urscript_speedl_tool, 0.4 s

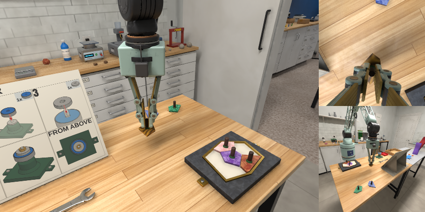R -52 333 520, -2 100 2, 100 2 -1, 11. Camera 446, -2 48 88, 100 3 0

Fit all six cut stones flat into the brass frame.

speedl(in_tool([-0.104, 0.248, -0.012, 0.00, 0.00, 0.25]), a=5)
rq_move(255)
